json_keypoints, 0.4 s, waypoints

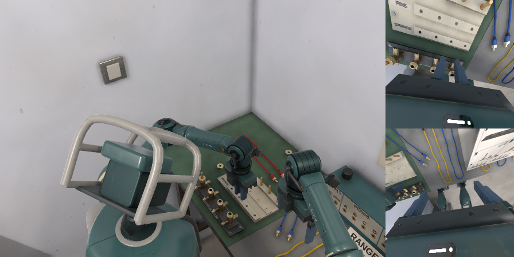R 413 -51 267, 0 0 -100, 0 -100 0, 110. L 400 215 103, 0 -1 -100, 15 -99 1, 22. Base. Camera -5 -517 1096, 26 73 -64, 92 -39 -8
{"right": {"points": [413.2, -51.0, 387.3, 413.3, 14.1, 267.3, 413.2, -115.9, 267.2]}, "left": {"points": [400.4, 215.8, 223.0, 403.2, 194.5, 103.1, 396.8, 235.7, 102.9]}, "base": [0.0, 0.0, 0.000]}

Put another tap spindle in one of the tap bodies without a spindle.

{"right": {"points": [413.2, -51.1, 387.3, 413.3, 14.0, 267.3, 413.2, -116.0, 267.2]}, "left": {"points": [519.1, 277.0, 207.4, 525.5, 257.6, 87.4, 513.6, 296.5, 87.4]}}
